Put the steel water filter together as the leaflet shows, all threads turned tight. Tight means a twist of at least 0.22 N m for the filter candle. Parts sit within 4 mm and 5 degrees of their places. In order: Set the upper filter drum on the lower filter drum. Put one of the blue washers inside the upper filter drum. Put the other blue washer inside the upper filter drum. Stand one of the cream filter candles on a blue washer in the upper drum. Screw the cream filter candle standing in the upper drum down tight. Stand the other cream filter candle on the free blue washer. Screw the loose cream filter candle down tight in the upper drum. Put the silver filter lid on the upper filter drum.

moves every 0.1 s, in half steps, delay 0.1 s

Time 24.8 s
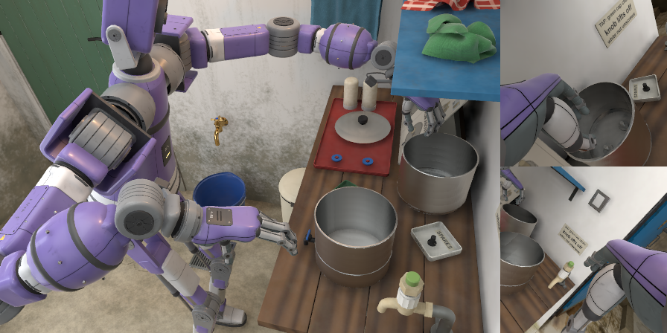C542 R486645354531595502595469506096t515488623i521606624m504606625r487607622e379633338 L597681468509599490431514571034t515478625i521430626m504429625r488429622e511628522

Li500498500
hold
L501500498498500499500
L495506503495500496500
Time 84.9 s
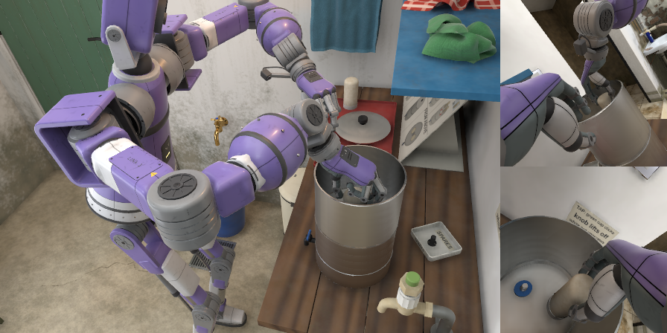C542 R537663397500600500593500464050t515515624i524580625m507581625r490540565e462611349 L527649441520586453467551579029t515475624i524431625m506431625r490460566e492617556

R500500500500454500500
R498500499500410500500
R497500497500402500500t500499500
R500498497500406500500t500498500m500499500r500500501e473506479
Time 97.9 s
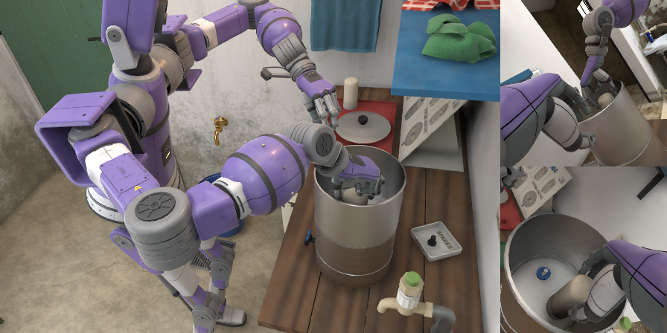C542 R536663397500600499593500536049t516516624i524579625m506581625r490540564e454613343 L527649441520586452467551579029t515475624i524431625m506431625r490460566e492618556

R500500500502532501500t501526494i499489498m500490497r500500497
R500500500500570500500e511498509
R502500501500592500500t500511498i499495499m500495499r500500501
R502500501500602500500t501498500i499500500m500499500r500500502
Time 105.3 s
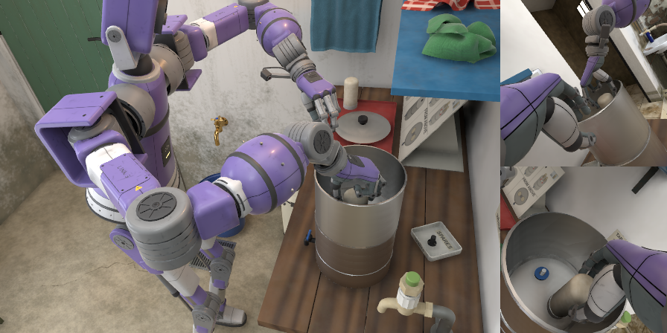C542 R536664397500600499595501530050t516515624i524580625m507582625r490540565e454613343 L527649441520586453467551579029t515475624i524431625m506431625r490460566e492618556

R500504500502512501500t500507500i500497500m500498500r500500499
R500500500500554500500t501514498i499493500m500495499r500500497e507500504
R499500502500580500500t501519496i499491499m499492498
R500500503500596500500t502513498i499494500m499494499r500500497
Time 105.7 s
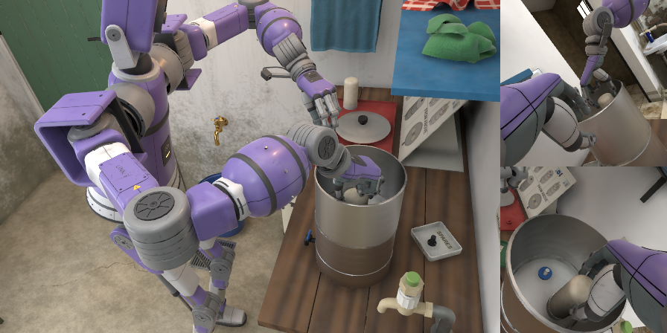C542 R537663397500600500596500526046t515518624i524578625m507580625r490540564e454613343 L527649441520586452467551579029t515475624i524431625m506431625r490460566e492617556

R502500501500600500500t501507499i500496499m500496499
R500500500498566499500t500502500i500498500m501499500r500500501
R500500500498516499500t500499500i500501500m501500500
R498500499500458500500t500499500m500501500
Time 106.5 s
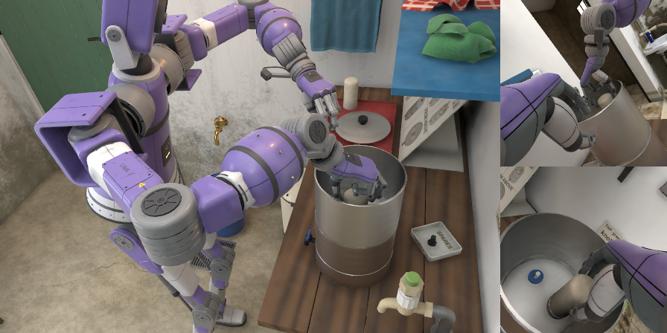C542 R536663397500600500599501513050t514516624i524581626m507582625r490540563e456613344 L527649441520586452467551579029t515475624i524431625m506431625r490460566e492618556

R503496500501464498500
R500500500500512500500t500499500m500495500r500500502
R500500500500554500500t500507499m500498499r500500499e506502502
R500500500500580500500t500508499i499498499
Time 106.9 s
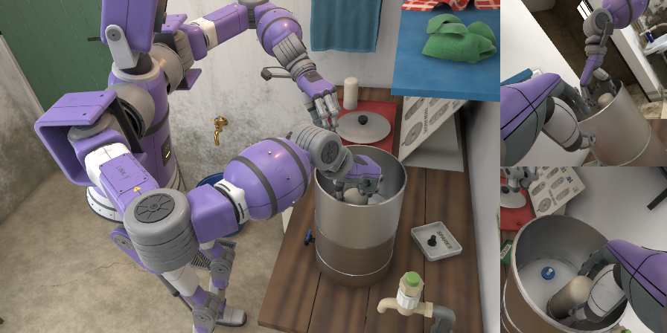C542 R537663397500600500592500539047t515516624i524577626m507579626r490540566e454613343 L528649441520586453467551579029t515475624i524431625m506431625r490460566e492617556

R498502499500596500500t500502500i500499500m500499500r500500499
R501500498500600500500t500498500i500499500m500499500r500500501
R501500498501566498500t500496500i500501500m500500501
R500500500500516500500m500501500
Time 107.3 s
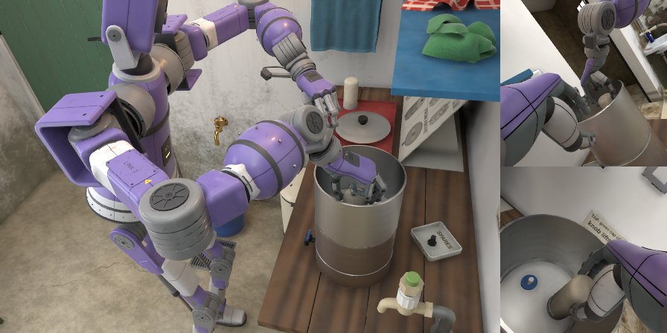C542 R537663397500600500597500474047t515517624i524578626m507580625r490540565e461612348 L528649441520586452467551579029t515475624i524431625m506431625r490460566e492618556

R498500499499458502500
R498500499500416500500
R498500499500402500500i500502500
R500498500501404498500m500499500e472496481
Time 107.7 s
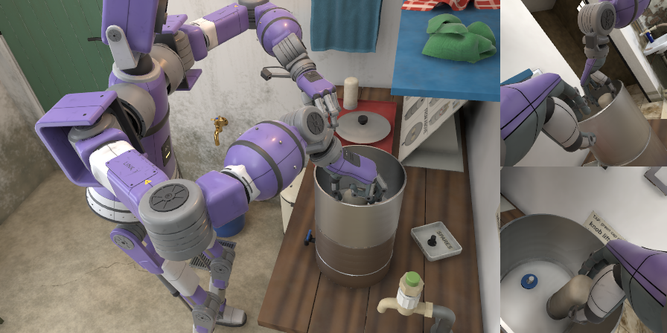C542 R537663397500600500600500494051t515514624i524579625m507581626r490540566e458613345 L527649441520586452467551579029t515475624i524431625m506431625r490460566e492618556

R502498501501428498500t500503501i500499500m499495500
R503496500501466498500t500506500i499497500m499497499r500500499
R500502500503510500500t501513499i499493500m499495499r500500497
R500500500501554498500t501519497i499490499m500493498e505500504
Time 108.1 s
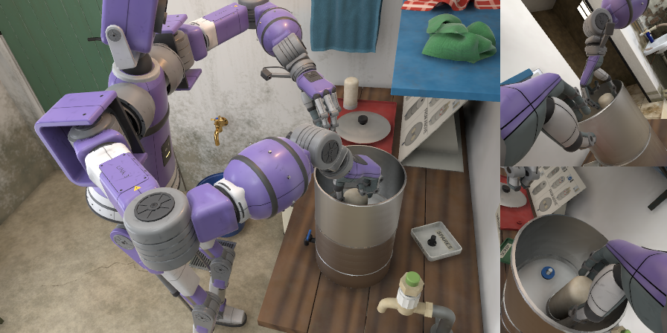C542 R537663397500600499590500544048t515516625i524579625m506579625r490540566e454613343 L528649441520586452467551579029t515475624i524431625m506431625r490460566e492617556

R500500500500582500500t501517497i500493499r500500497
R502500501500598500500t501510498i500495499m500495499r500500497
R502500501500600500500t501506499i499497499m500497499r500500498
R500500500500564500500t500502500i499499500m500499500r500500501
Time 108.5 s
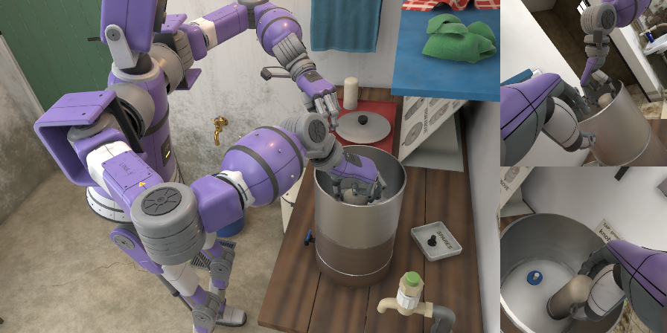C542 R537663397500600500600500491044t515519624i524577625m506579625r490540562e458612346 L528649441520586452467551579029t515475624i524431625m506431625r490460566e492617556

R500500500500516500500t500499500i500500501m499500500r500500502 L500500497
R498500499500458500500t500499500i500501500m500501500 L505500485498500499500
R498500499500414500500t500499500i500502500m500502500 L509504471497500497500
R498500499500400500500t500498500 L515510458494500498500
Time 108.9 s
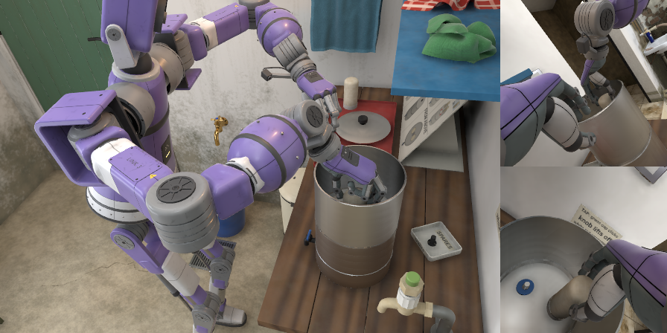C542 R537663397500600500597500476048t515517624i524579626m506580625r490540563e460612348 L528649440520585452467552579029t515475624i524431625m506431625r490460566e493618555

R501498498500404500500m500501500e473504479 L519514450493500496500
R503498500501430498500t500501500i500496500m500495500r500500503 L517518459
R503498500503466500500t500502500 L512522471502500501500e523508470
R500498500503510500500t500501500i500499500m500499500 L507522482510498503500
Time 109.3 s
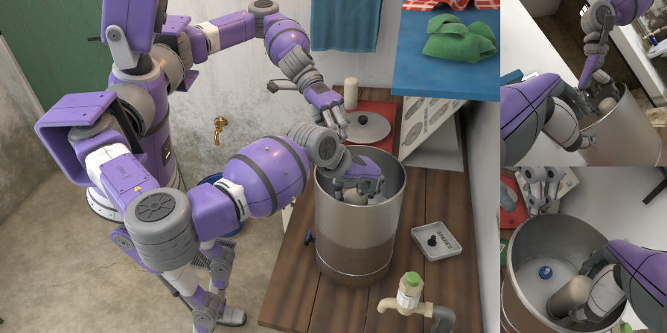C542 R537664397500600499592500540050t515515624i524579626m506581625r490540564e454614343 L531652431521583449468555577029t515475624i524431625m506431625r490460566e499623547

R499500502500552500500t500508499i500498499m500499499e505500504 L502524491515498505500
R499500502500580500500t501509499i500497499m500498499r500500499 L501522498516500506500
R502500501500596500500t501502500i500498500m500498500 L501520498513500506500
R502500501500600500500t500497500i500500501m500499500r500499500 L501518498512500505500t500497500i500502500m500502500
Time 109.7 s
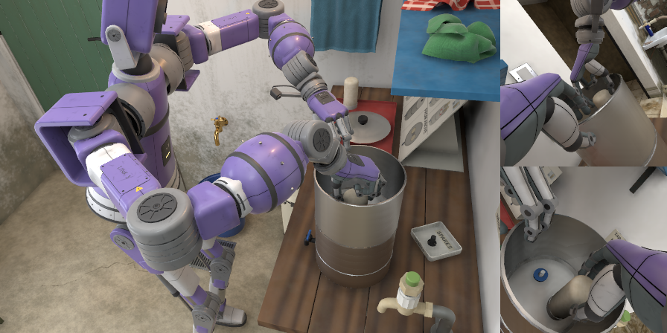C542 R536663397500600500599500511046t515518624i524577625m506580625r490540566e456614344 L532657428519588457466547581029t515475624i524431625m506431625r490460566e502620543

R500500500500568500500t500496500i499501500m500500501r500500501 Lt500495500i500504500m500504500
R498500499500518500500t500496500i499501500m500501500 L500502500i500504500m500504500
R498500499500458500500t500498500 Lt500496500i500504500m500504500
R498500499500414500500 Lt500496500i500504500m500504500
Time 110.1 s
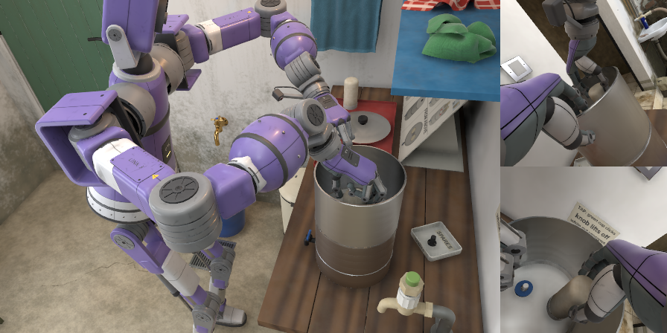C542 R537663397500600500594500465050t515514624i524579626m506580626r490540566e462612349 L533660429517591461465542584022t515471624i524435625m506434625r490460566e503619541

R498500499500402500500i500501500 Li500505500m500504500
R500500500501404498500m500499500e472496481 Lt500496500i500505500m500505500
R502498501501430498500t500504500i500499500m500495500 Lt500496500i500505500m500505500
R503496500501468498500t500506500i500497500m500498500 Lt500496500i500505500m500505500
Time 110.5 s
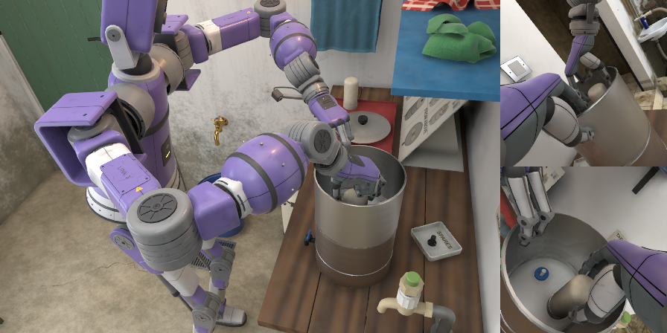C542 R536664397499600499595501530052t515513624i523580626m506581625r490540566e454613343 L532660428517591461465542584012t515467624i524440625m506440625r490460566e503619541

R500500500503510500500t501513499i500493499m500495499r500500497 Lt500496500i500505500m500505500
R500500500500552500500t501519497i499490499m500492498e506500502 Lt500496500i500505500m500505500
R500500500500582500500t501515498i499493499m500493498r500500498 Lt500496500i500505500m500505500
R502500501500598500500t500503500i500498500m500498500r500500501 Lt500497499i499502499m500501499
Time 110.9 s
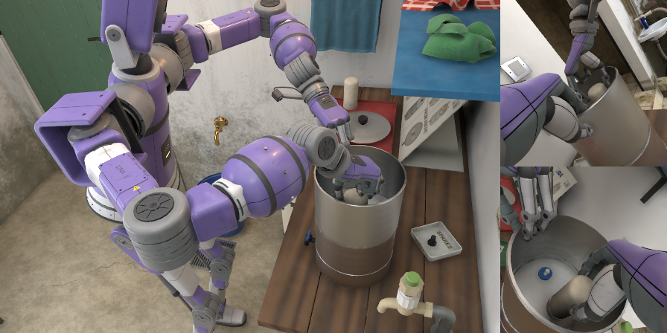C542 R537663397500600500596500527045t515518624i524577625m506579625r490540564e454613343 L532660428517591461465542584002t515462625i524446626m506445626r490460566e503619541

R500500500500598500500t500498500i500501500m500499500r500500503 Lt501490496i498506497m500505497r500500498
R501500498498566499500t500499500r500500502 Lt502483493i497509496m499508495r500500497
R500500500498524499500m500499500 Lt502481492m499509495r500500497
L500498500i498509497m499510495r500500497
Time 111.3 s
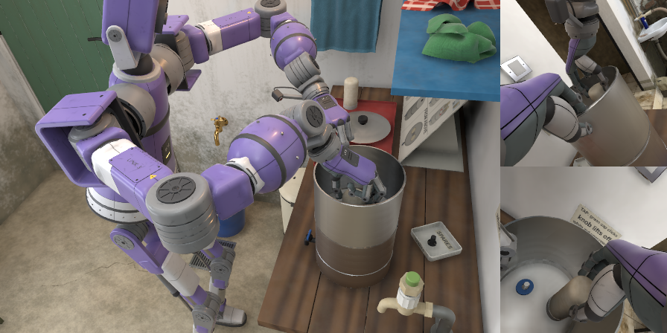C542 R537663397500600500594500466048t514515624i524578626m506579625r490540566e462612349 L532660428517591462465542584000t515460624i523448625m506446625r490460564e503619541

R500500500i500499500 Lr500500497
Li498509496r500500497
Rt501502500 Lr500499497
Rt501499500i500502500m500502500
Ri500503500m499503500 Li499508497r500499497
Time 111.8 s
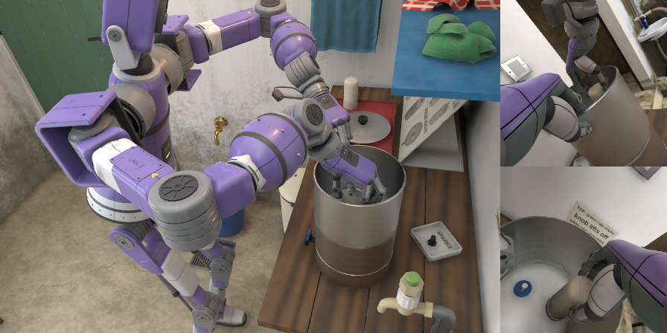C542 R537663397500600500593499464048t515515625i524578626m506579626r490540566e462611349 L532660428517591462465542584000t515460624i523448625m506447625r490459559e503619541

R500500500502476501500
R500500500502432501500i500501500m500501500
R498502499500406500500i500501500m501499500 Lr500499499
R498500499501404498500e464506474
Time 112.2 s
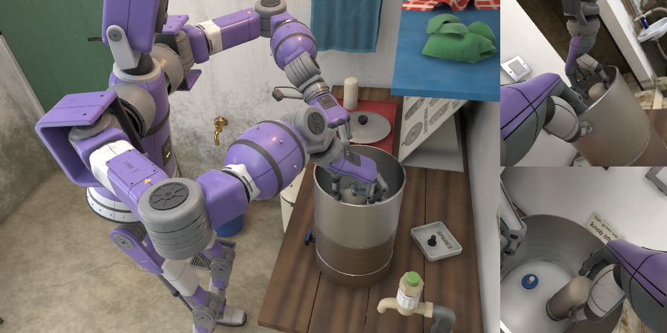C542 R537663397499600500600501495052t515514625i524580626m506581626r490540566e459612346 L532660429517591462465542584000t515460624i524448625m506447625r490459557e503619541

R500498500501414498500t500503500i500497500m500497500
R503498500501446498500t500505500i500495500m500495500
Rt499500500i500495500m500495500
R500500500t499501500i500499500m500499500
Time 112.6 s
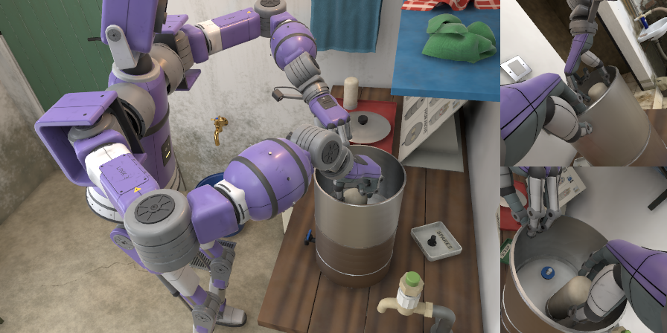C542 R537663397500600500590500544047t516515625i524577626m506578626r490540566e454614343 L532660428517591462465542584000t515460624i524448625m506447625r490458556e503619541

R500500500500506500500t500517497i499493499m500493498r500500499
R499500502500536500500t502534491i498485497m499485495r500500497
R499500502500570500500t504544485i498479495m499479493e510502506
R500500500500592500500t504539487i498481495m500481493r500500497
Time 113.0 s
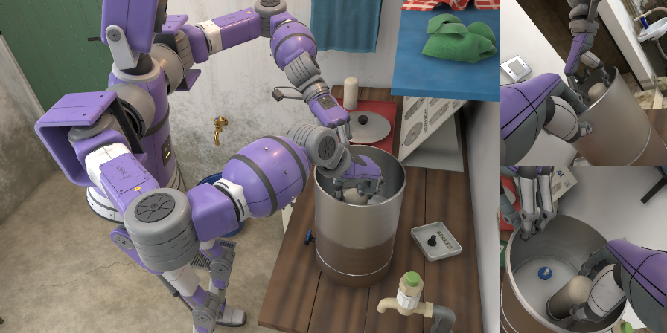C542 R537663397500600500596500527043t515518624i524576625m506577625r490540564e454613343 L532660428517591462465542584000t515460624i524448625m506447625r490458556e503619541

R500500500500604500500t504537488i498480495m500480493r500500497
R500500500500586500500t502519496i499490498m500489497r500500499
R500500500500542500500t500500499i499500500m499500500r500500502
R500500500t500499500i500501500m499501500
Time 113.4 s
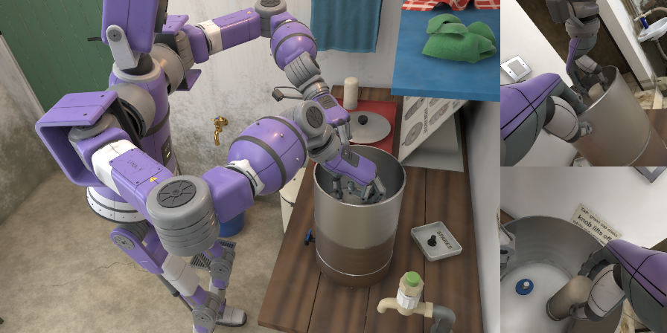C542 R537663397500600500594500465044t515517624i524575625m506577625r490540561e461613348 L532660429517591462465542584000t515460624i524448625m506447625r490458556e503619541

Rt500499500i500502500m500502500
R500500500500476500500t500499500i500502500m500502500
R500500500500432500500t500499500i500503500m500503500
R498500499500406500500t500498500
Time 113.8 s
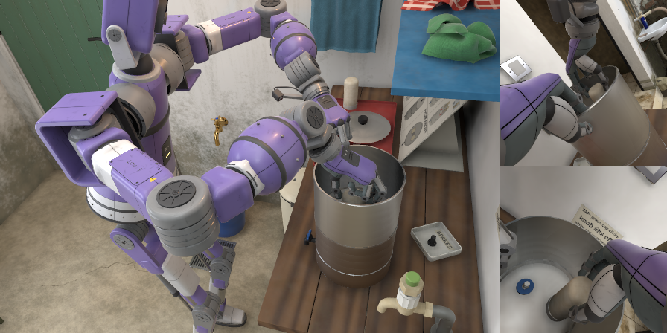C542 R537663397500600500597500477049t514514624i524578625m506579625r490540563e461613348 L532660429517591462465542584000t515460624i524448625m506447625r490458556e503619541

R498500499500404500500m500501500e466494476
R500498500501414498500t501503500i500497500m501497500r500500503
R503496500503448497500t501506500i500495500m501495500
R501500498501480498500i500495500m501495500
